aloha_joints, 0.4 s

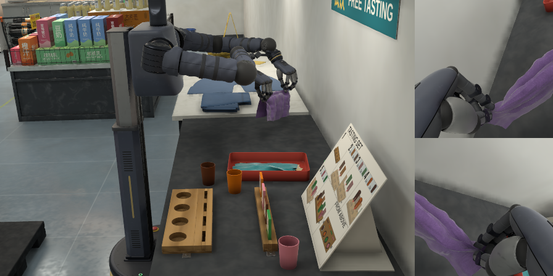R joints 78 1 -89 99 43 -113 115, 481 65 192, 5 -2 -100, 90 -43 5, 0, tips 15 37 124, 21 51 126, 4 47 117, -12 52 122, -28 54 109. L joints 66 55 -67 97 80 -54 -6, 585 221 191, 4 -3 -100, -73 68 -5, 0, tips 13 -43 124, 22 -53 126, 4 -53 115, -12 -58 122, -28 -60 109. Torso joints 739. Base. Camera 379 -2024 785, -7 94 -35, 100 6 -4
[1.151, 0.968, -1.175, 1.696, 1.403, -0.951, -0.098, 0.00, 0.013, -0.043, 0.124, 0.022, -0.053, 0.126, 0.004, -0.053, 0.115, -0.012, -0.058, 0.122, -0.028, -0.060, 0.109, 1.363, 0.012, -1.553, 1.725, 0.746, -1.970, 2.010, 0.00, 0.015, 0.037, 0.124, 0.021, 0.051, 0.126, 0.004, 0.047, 0.117, -0.012, 0.052, 0.122, -0.028, 0.054, 0.109, 0.739, 0.000, 0.000, 0.000]

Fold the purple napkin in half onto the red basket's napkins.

[1.167, 0.885, -1.171, 1.628, 1.482, -0.970, -0.256, 0.00, 0.017, -0.060, 0.117, 0.020, -0.041, 0.122, 0.005, -0.048, 0.112, -0.012, -0.058, 0.122, -0.028, -0.061, 0.109, 1.448, 0.002, -1.630, 1.741, 0.896, -2.008, 2.215, 0.00, 0.017, 0.052, 0.118, 0.020, 0.039, 0.121, 0.005, 0.043, 0.115, -0.012, 0.053, 0.122, -0.028, 0.054, 0.109, 0.740, 0.000, 0.000, 0.000]
